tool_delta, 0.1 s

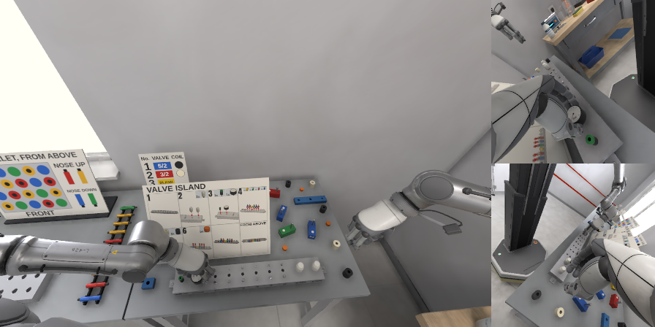R 334 564 266, 1 100 0, -98 1 -19, 19, tips 16 33 134, 26 68 136, 7 67 135, -11 43 71. L -158 714 224, 0 100 0, -99 0 12, 35, tips 14 -23 134, 25 -75 136, 7 -75 136, -11 -43 71. Base. Head 11 43. Camera 768, 0 69 73, 100 0 0

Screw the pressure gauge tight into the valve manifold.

R500500500500500500501t500500500i501500500m500500500r500500500 L500501500500500513483t502480495i499510497m499507497r500500497 B500500500
